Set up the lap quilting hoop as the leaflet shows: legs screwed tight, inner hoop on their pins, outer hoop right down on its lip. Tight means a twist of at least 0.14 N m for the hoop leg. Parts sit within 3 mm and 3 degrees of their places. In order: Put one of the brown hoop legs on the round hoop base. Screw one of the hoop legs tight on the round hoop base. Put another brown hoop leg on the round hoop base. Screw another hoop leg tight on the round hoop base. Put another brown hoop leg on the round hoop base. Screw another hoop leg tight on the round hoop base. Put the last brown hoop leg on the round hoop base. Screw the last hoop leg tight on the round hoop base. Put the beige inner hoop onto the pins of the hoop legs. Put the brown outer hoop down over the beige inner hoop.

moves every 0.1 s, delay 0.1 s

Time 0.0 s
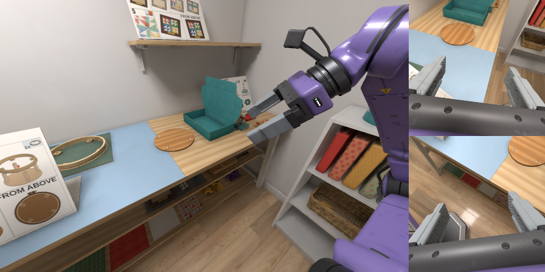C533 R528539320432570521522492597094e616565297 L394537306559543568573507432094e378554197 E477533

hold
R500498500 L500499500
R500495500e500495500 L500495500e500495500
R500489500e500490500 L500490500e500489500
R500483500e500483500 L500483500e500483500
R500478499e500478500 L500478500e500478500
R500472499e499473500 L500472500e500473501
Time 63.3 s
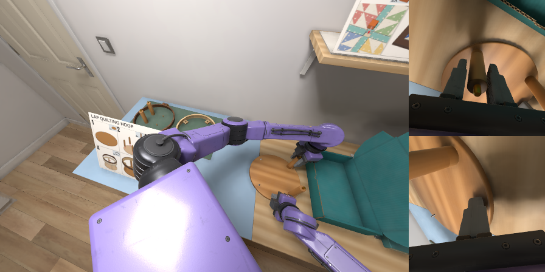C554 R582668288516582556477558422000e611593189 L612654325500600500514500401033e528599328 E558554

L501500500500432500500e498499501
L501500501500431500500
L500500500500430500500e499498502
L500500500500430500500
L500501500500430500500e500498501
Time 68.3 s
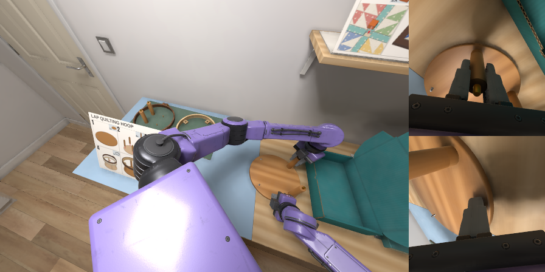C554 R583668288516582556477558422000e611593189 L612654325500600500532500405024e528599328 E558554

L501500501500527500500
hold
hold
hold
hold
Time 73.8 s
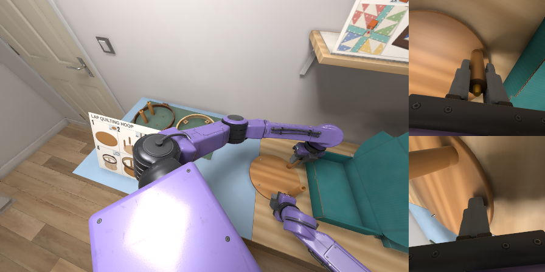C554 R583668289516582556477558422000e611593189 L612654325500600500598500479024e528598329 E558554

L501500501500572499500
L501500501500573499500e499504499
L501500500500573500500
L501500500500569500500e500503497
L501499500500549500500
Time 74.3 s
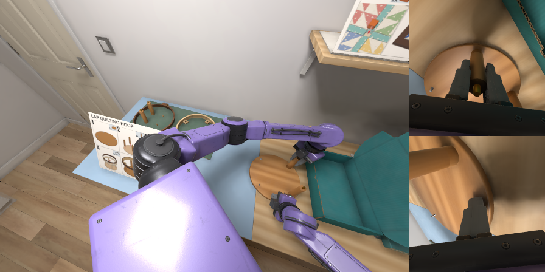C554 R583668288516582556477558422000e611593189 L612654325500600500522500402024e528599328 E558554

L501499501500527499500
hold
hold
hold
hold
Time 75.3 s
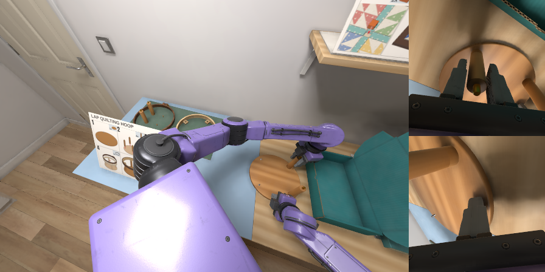C554 R583668288516582556477558422000e611593189 L612654325500600500522500403033e528599328 E558554

L500500501500432500500
L500500500500431500500e499499502
L501500500500430500500
L501501499500430500500e500499500
L501501500500430500500
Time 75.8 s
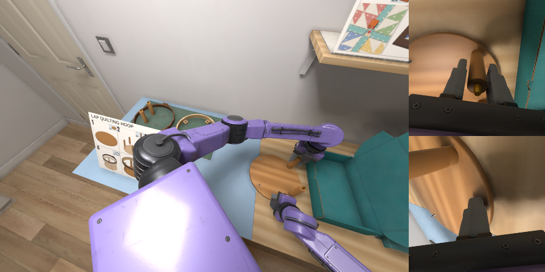C554 R583668288516582556477558422000e611592189 L612654325500600500594500465033e528598329 E558554

L500501500500430500500e500498501
L500500501500430500500
L500500501500430500500e501499500
L500500501500430500500
L500500500499430500500e502499500
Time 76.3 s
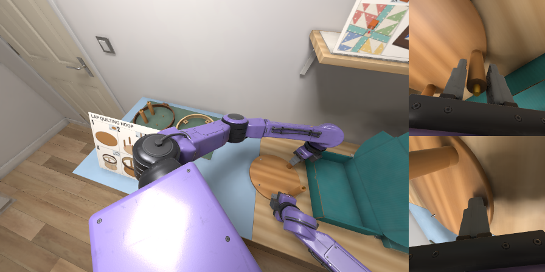C554 R583668288516582556477558422000e611593189 L612654326500600501586499552033e528597330 E558554

L501500500499430500500
L500501500499430500500e501497501
L500501500500430500500
L500500500500429500500e501497501
L501500500500429500500
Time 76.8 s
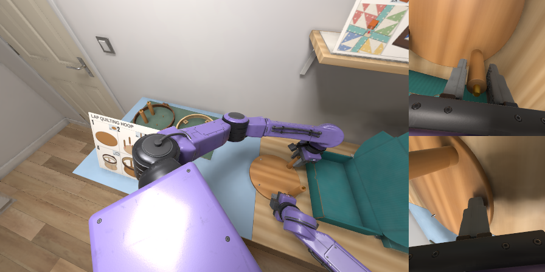C554 R583668288516582556477558422000e611593189 L612654325500600501502499600033e528595330 E558554

L501500500499430500500e501498500
L501500501499430500500
L500501501500430500500e501497501
L500500501500430500500
L500500500500430500500e499496502
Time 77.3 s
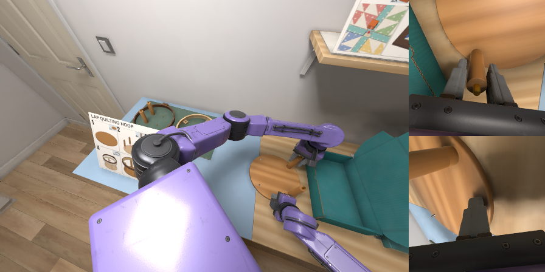C554 R583668288516582556477558422000e611593189 L612654325500600500411500546033e529593330 E558554

L500500500500432500500
L500501500499441500500
L501501500499455500467e501499500
L501500500500482500500
L501500500500509500500
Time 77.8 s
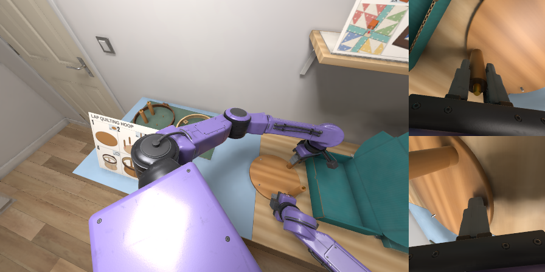C554 R583668288516582556477558422000e611593189 L612654325500600500403500475024e529592331 E558554

L500500500500537500500
L500500500500556500500e500504499
L500500500500567500500
L500500500500570500500e499507498
L500500500500571500500
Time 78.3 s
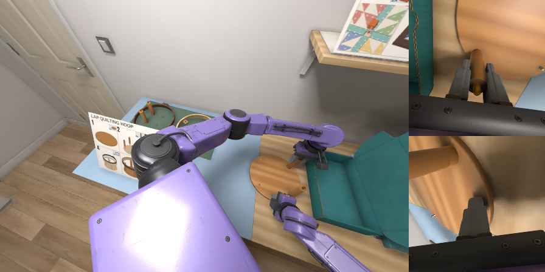C554 R582668288516582556477558422000e611593189 L612654325500600500410500544024e528593331 E558554

L500500500500572500500e500506498
L500500500500572500500
L500500500500572500500e499506498
L500500500500572500500
L500500500500573500500e499506498
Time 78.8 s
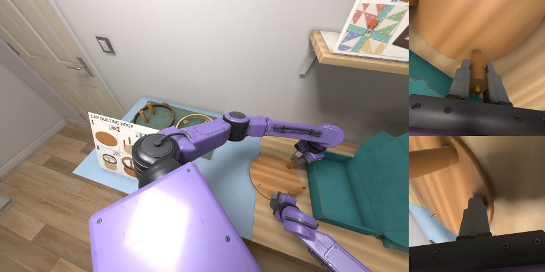C554 R582668288516582556477558422000e611593189 L612654325500600500481500598024e528595330 E558554

L500500501500573500500
L500500501500572500500e499505499
L500500501500572500500
L500500501500572500500e500505498
L500500501500572500500
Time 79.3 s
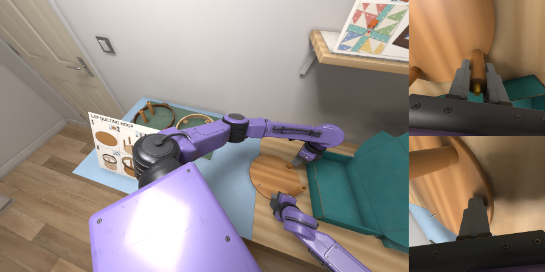C554 R582668289516582556477558422000e611592189 L612654325500600500582500558024e528596329 E558554

L500500501500572500500e499505498
L500500501500572500500
L500500501500573500500e499504499
L501500501500573500500
L501500501500573500500e498504498
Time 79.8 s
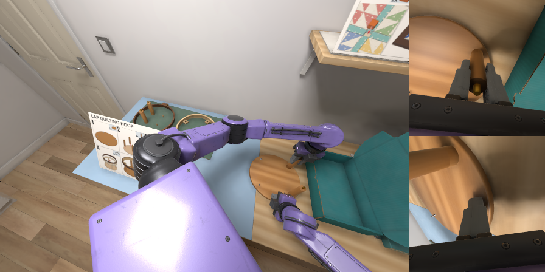C554 R583668289516582556477558422000e611593189 L612654325500600500591500459024e528598329 E558554

L501500501500572500500
L501500501500572500500e498504498
L501500501500572500500
L501500501500569500500e500503498
L501500500500550500500
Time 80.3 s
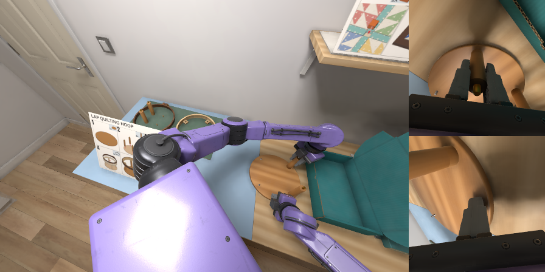C554 R583668288516582556477558422000e611593189 L612654325500600500523500403024e528599328 E558554

hold
hold
hold
L500500500500502500500
hold
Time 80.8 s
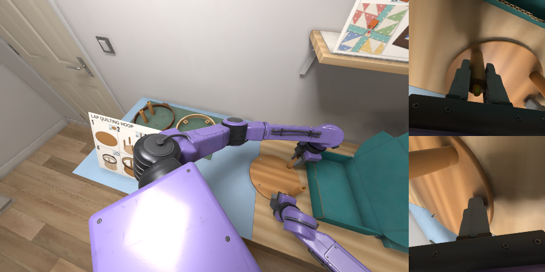C554 R583668288516582556477558422000e611593189 L612654325500600500490500401024e528599328 E558554

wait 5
L499500500
hold
hold
hold
L499500500500515500500
L499500500500527500500
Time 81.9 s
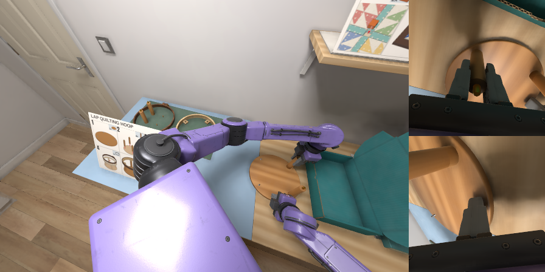C554 R582668288516582556477558422000e611592189 L612654325500600500488500401024e528599328 E558554

L500500500500526500500
L501500500500517500500
L501500500
hold
hold
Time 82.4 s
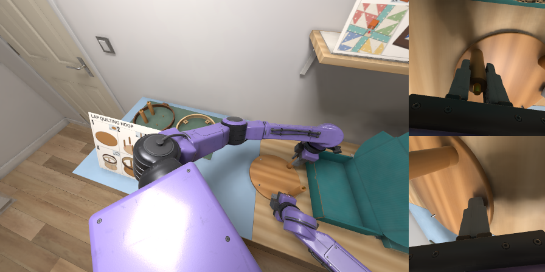C554 R583668288516582556477558422000e611592189 L612654325500600500464500407024e528599328 E558554

hold
L500500500500501500511
hold
hold
L501500500
L501496500500499500500e501502498
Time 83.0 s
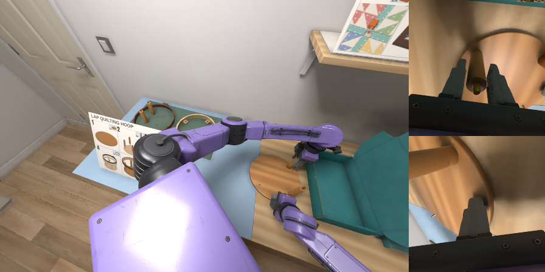C554 R583668288516582556477558422000e611593189 L612654325500600500463500407035e528599329 E558554

L501488500500497500500
L500475501500494500500
L499460501500491500500
L491452505500488498517e490485519
L476454511501485495500e474491533
